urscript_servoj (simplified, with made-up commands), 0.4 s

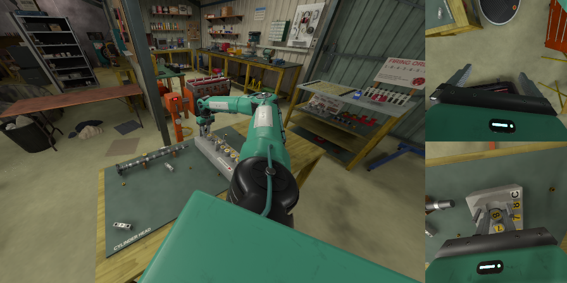R joints 96 86 -111 69 -84 76 13, 455 -778 120, 0 0 -100, -51 -86 0, 29. L joints 160 55 -116 110 -43 109 -92, 377 296 574, -1 0 -100, -57 82 1, 110. Torso joints 720. Base. Head -66 38. Camera 89 -80 664, 32 -71 -62, -91 -41 0
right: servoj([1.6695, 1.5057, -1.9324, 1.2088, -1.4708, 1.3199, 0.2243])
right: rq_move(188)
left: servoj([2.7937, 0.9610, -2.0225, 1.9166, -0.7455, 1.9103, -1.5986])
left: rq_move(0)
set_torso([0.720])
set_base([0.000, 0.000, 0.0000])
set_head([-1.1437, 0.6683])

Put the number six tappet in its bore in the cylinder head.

right: servoj([1.6733, 1.5082, -1.9275, 1.2117, -1.4739, 1.3282, 0.2255])
right: rq_move(163)
set_head([-1.1421, 0.6681])
